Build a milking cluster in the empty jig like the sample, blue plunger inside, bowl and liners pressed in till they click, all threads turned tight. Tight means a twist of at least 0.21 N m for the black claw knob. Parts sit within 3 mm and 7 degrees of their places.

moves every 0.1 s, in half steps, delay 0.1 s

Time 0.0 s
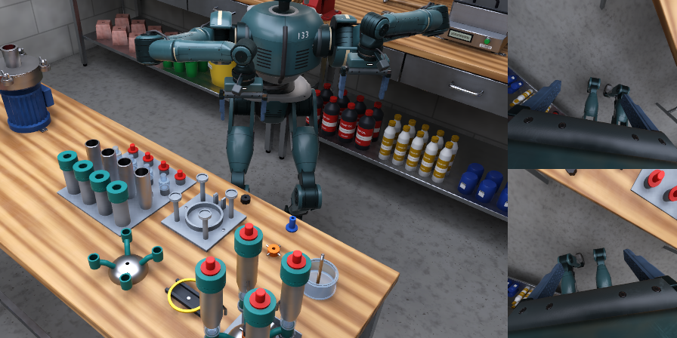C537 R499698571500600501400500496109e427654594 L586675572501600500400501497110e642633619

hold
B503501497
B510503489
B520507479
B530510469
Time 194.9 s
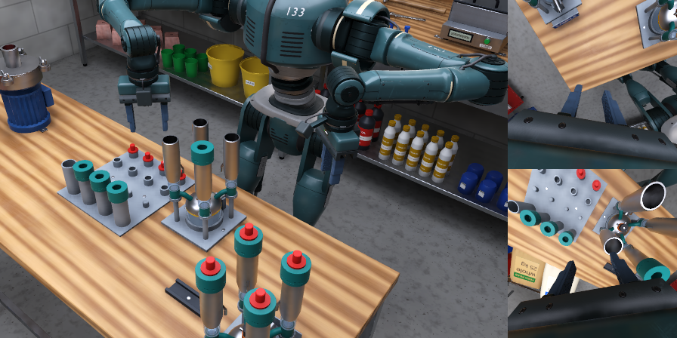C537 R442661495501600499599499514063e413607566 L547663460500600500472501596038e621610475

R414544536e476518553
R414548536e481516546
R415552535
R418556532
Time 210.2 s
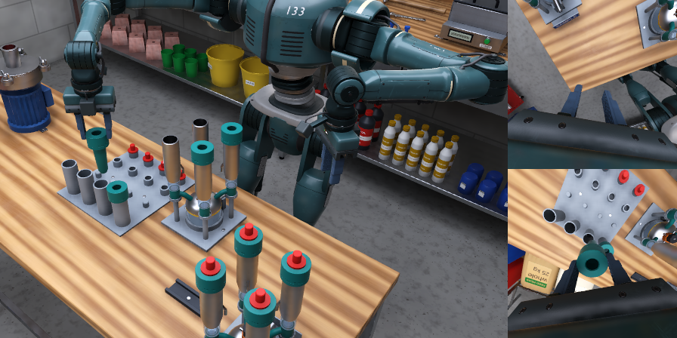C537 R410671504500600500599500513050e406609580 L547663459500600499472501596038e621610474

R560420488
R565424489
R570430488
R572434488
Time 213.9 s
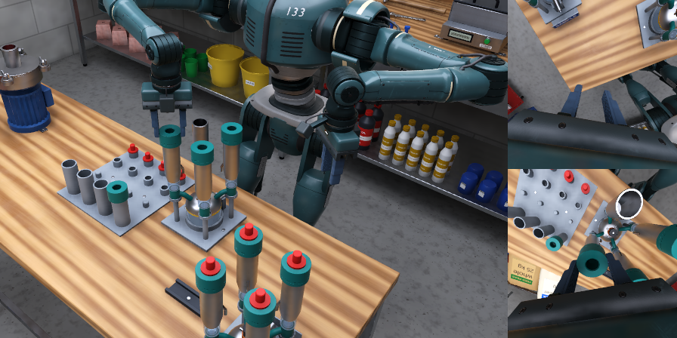C537 R456665497500600500599500513050e416604561 L547663460500600500472501596038e621610475

hold
hold
R500500500501500502513
hold
hold
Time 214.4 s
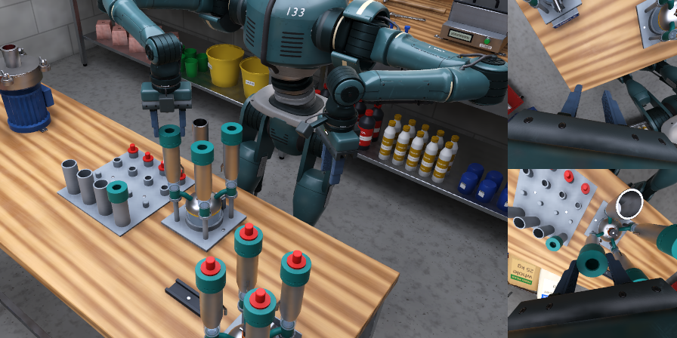C537 R456665497500600500599500513052e416604561 L547663460500600500472501596038e621610475

hold
R500486500e503486500
R498464501
R484448500
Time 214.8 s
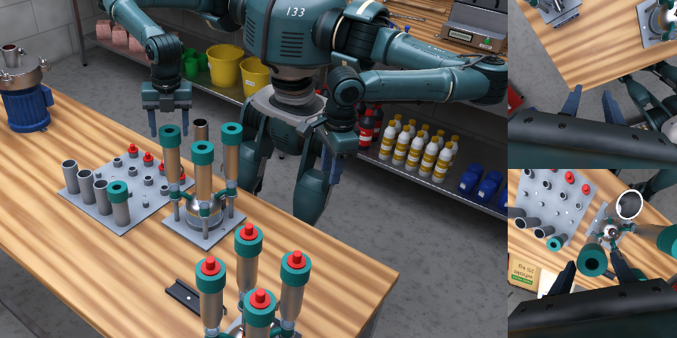C537 R456664497499600500599501513063e416602561 L547663460500600500472501596038e621610475

R459446497
R432466495
R412494496
R407524495502500499503
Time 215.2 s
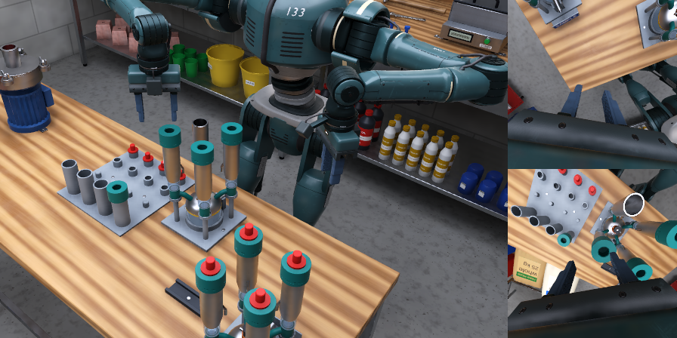C537 R445654496500600500599500513063e414599566 L547663460500600500472501596038e621610475

R411548494
R424566494
R441580496
R455590498
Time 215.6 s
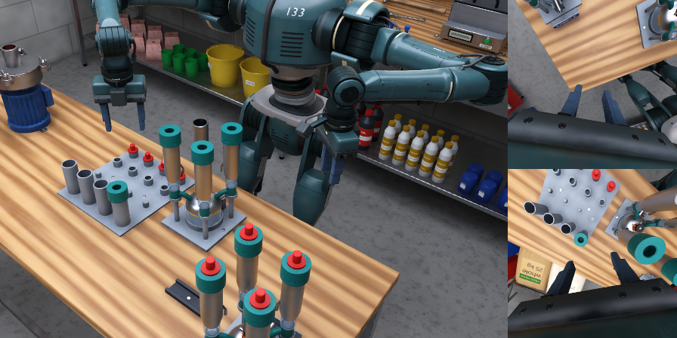C537 R429663495500600501599500513066e412605569 L547663460500600500472501596038e621610475

R465596498
R476600499
R486602498e503540495
R492592499
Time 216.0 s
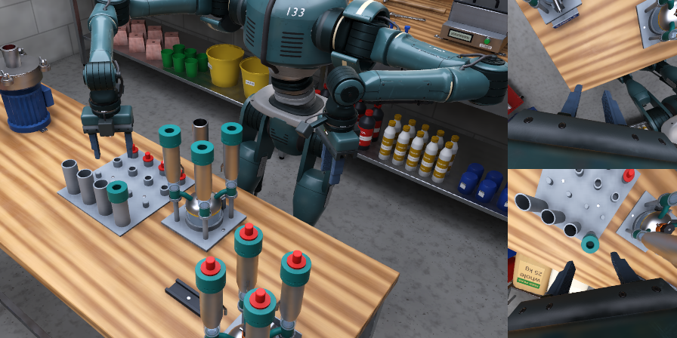C537 R420687495500600501599500513066e411617567 L547663460500600500472501596038e621610475

R494578499
R497554500
R500522500
hold
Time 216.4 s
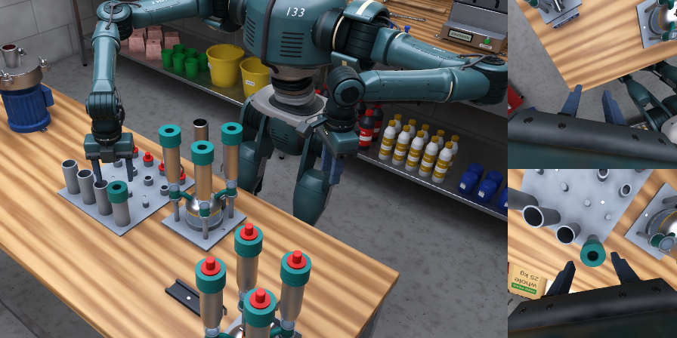C537 R419701495500600501599500513066e412623566 L547663459500600500472501596038e621610475

hold
R500500500499498498500
hold
R500500500500500500500
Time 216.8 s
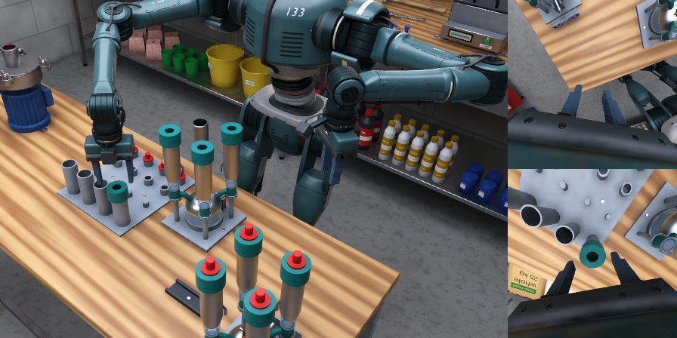C537 R419701495501600500599499514066e412623566 L547663460500600500472501596038e621610475

R500506500
R500522500500500500500
R500532500
R500534500
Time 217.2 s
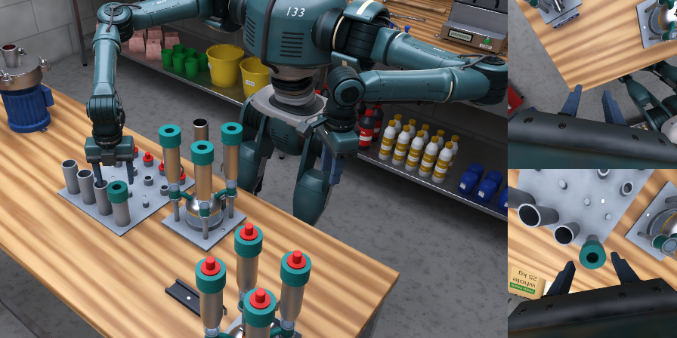C537 R419704495501600500599499514066e413625566 L547663460500600500472501596038e621610475

R502526499
R500514500
hold
hold
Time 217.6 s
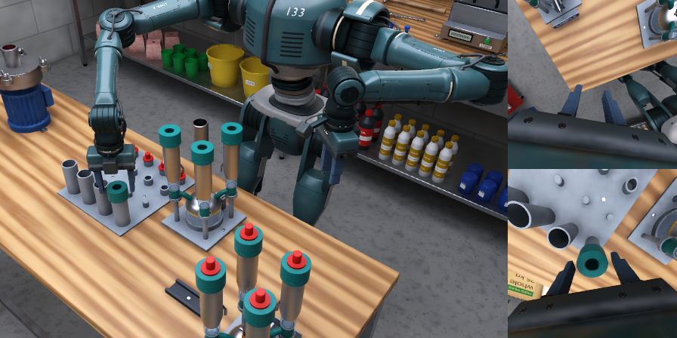C537 R419709494501600500599499514066e413627565 L547663460500600500472501596038e621610475

R500498500499500498460
R500500500499500498460
R500500500500500500460
R500500500500500500460
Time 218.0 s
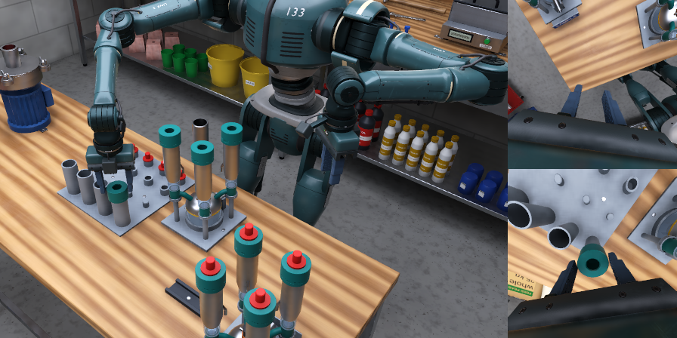C537 R419709495501600500599499514051e413627565 L547663460500600500472501596038e621610475

R500500500500500500490
R500500500500500500490
R500500500500500500490
R500500500500500500490
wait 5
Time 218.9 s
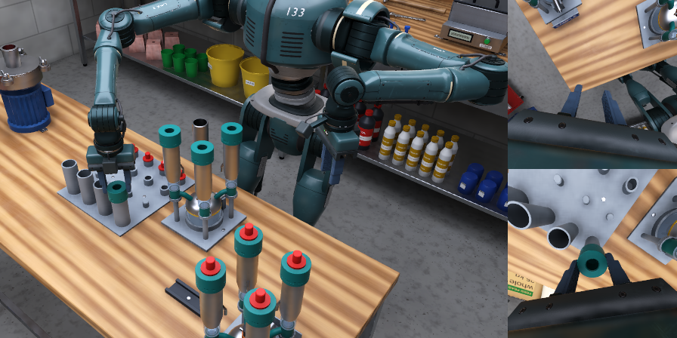C537 R419709495501600500599499514048e413627565 L547663460500600500472501596038e621610475

hold
R500472500
R500442500
R500416500
R500404500
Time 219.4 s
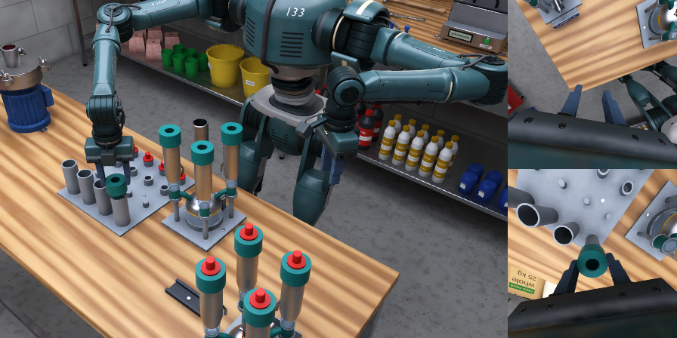C537 R419700495501600500599499514049e412624566 L547663460500600500472501596038e621610475

R501398502
R505400506
R515404522
R526410533e489450534
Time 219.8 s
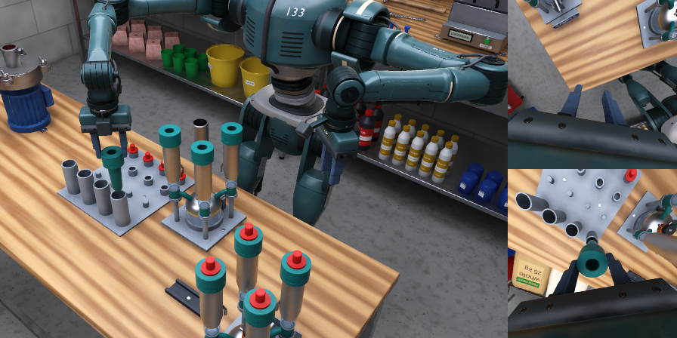C537 R420678496501600500599499514050e410614570 L547663459500600500472501596038e621610475

R537416542
R543422545
R552426546
R556428545
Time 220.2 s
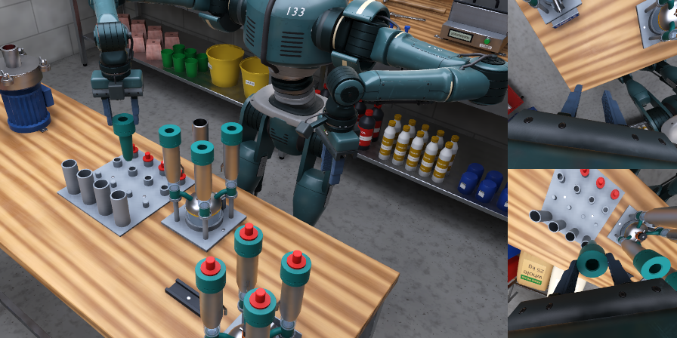C537 R430658506501600500599499514050e408602579 L547663460500600500472501596038e621610475

R562432542
R567434539
R572436532
R578440527e517456492
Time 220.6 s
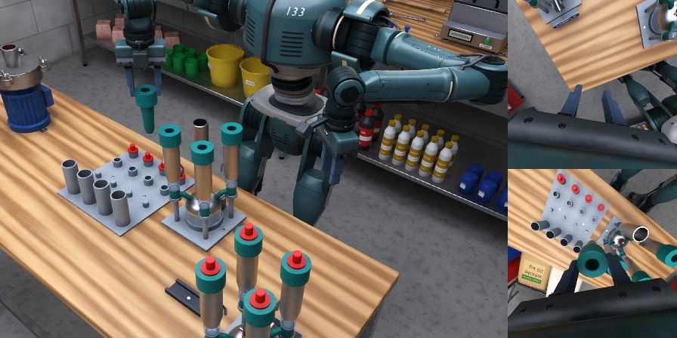C537 R444643515501600500599499514050e408595582 L547663460500600500472501596038e621610475

R583444523e520456484
R587452515500502500500
R590468507
R585486501
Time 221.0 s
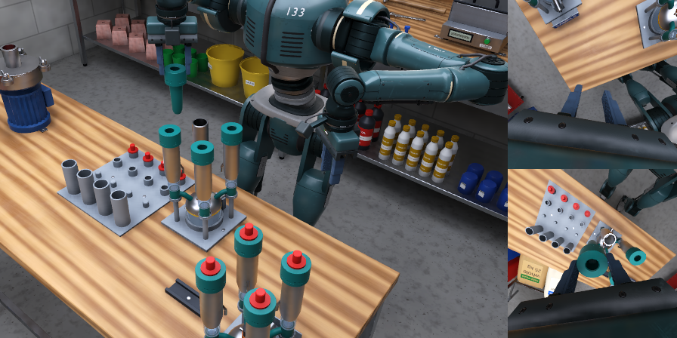C537 R463633519500600500599500513050e414586576 L547663460500600500472501596038e621610474

R562514497
R533532497
R512526498
hold
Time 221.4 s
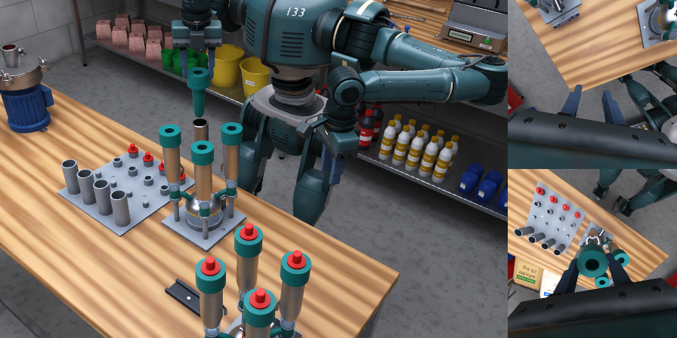C537 R472637518500600500599500513050e417586570 L547663459500600500472501596038e621610474

hold
hold
R500512497
R500526497
R499538498
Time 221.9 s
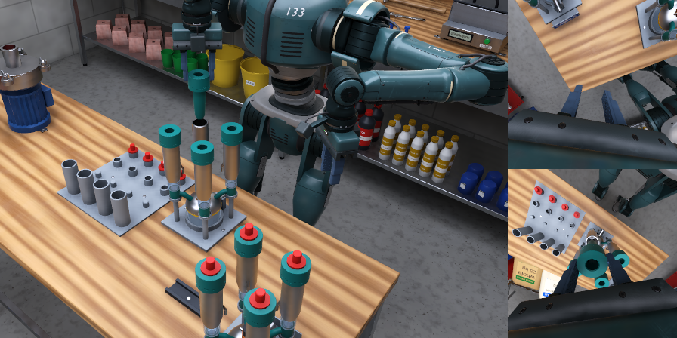C537 R472639518501600500599499513050e416587570 L547663460500600500472501596038e621610475

R500544500
R500560500
R500572500e494526492
R500572500
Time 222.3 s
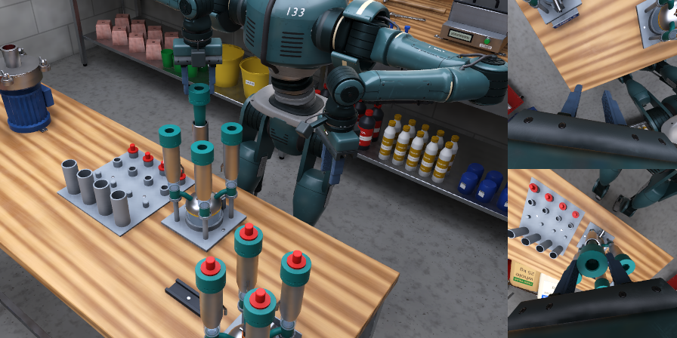C537 R472651518501600500599499513050e415593568 L547663460500600500472501596038e621610475

R500564500
R500548500
R500534500
R500526500
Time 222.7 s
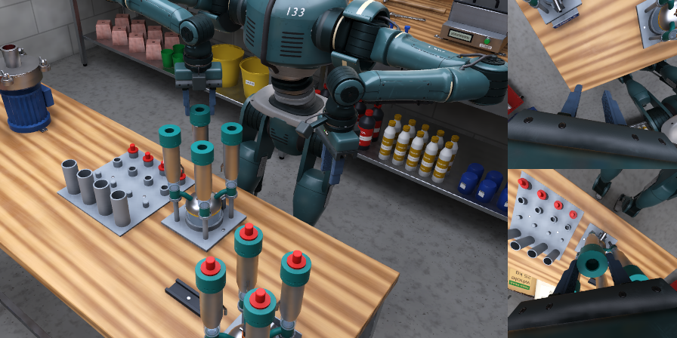C537 R472663518501600500599499513050e414597566 L547663460500600500472501596038e621610475

R500522500
R498530501
R498538501
hold
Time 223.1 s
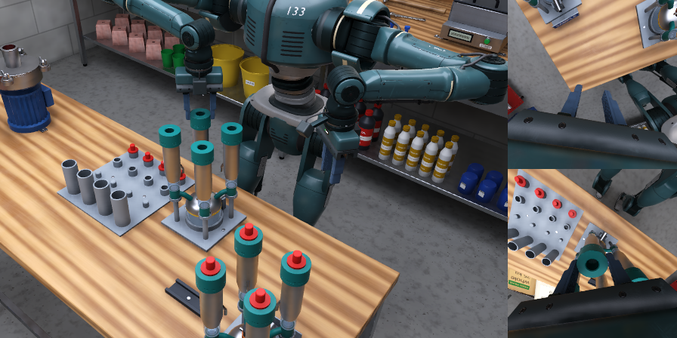C537 R472665518500600499599500513050e414599566 L548663460500600499472501596038e621610475

hold
R497526503
R497514503
R497508503
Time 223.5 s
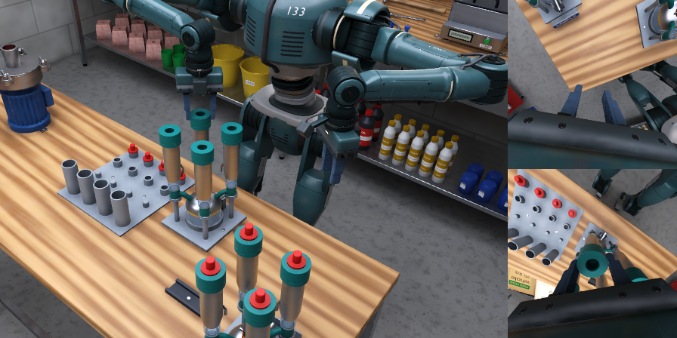C537 R472665518500600499599500513050e414599566 L548663460500600499472501596038e621610475

R498502501
R500500503
hold
hold
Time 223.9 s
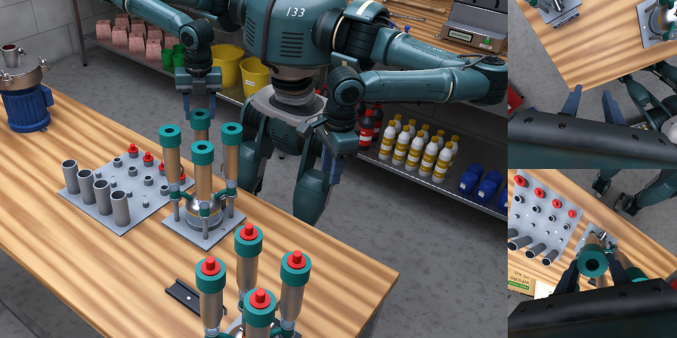C537 R472665518501600499599499513050e414599566 L547663460500600500472501596038e621610475

hold
hold
R500502500502500499513
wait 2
R500500500501500502500
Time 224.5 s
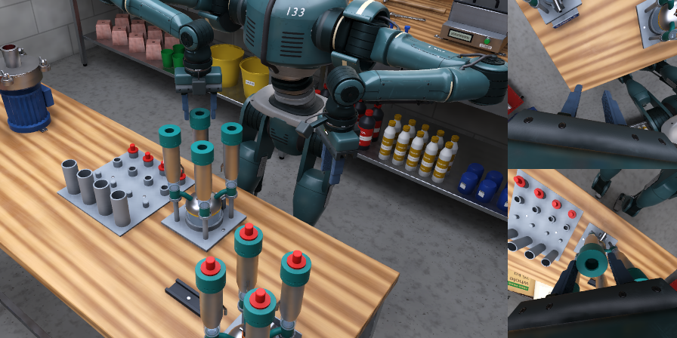C537 R472665518501600500599499513060e414599566 L547663460500600500472501596038e621610475

R500494500
R498472501
R494452505
R477452519
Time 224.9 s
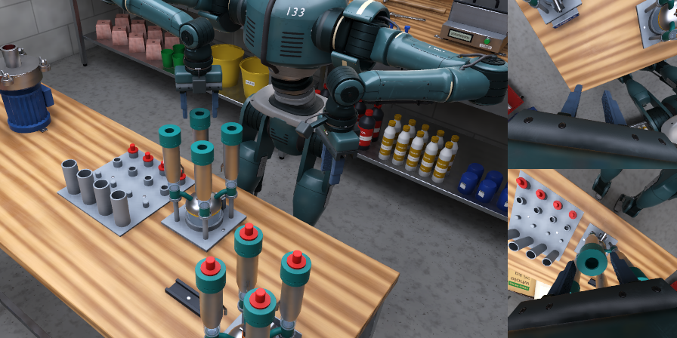C537 R472661518501600500599499513063e414596568 L547663459500600500472501596038e621610475

R456464538e476484563
R437494556e466500586
R427522566500498500493
R427542566
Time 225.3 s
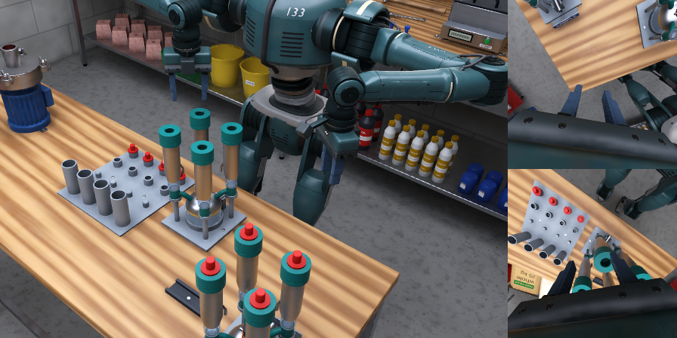C537 R461656527501600500599499513063e407597585 L547663460500600500472500596038e621610475

R430552563501500502487
R432558559
R434562558500500500492
R435568557
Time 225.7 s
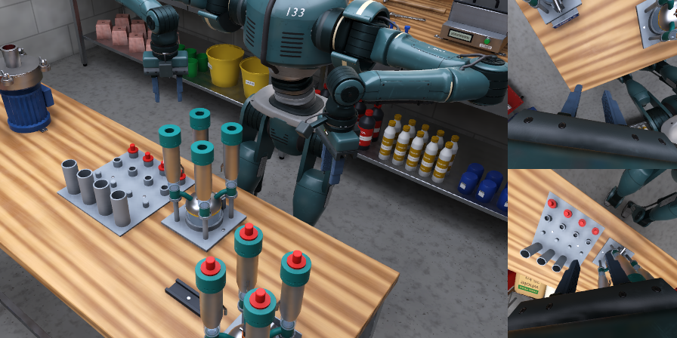C537 R447666539500600500599500513047e404604601 L547663460500600500472500596038e621610475

R439570554501500502492
R440572553
R443574551
R443576551500500500500
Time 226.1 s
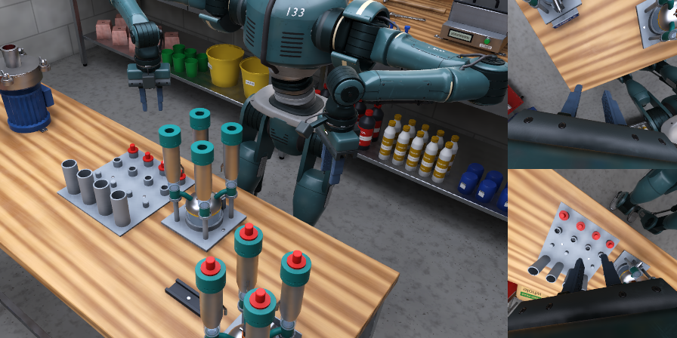C537 R432684553501600500599499514031e406615624 L547663459500600500472500596038e621610475

R445578549
R447582545
R450584543
R453586540e504508512
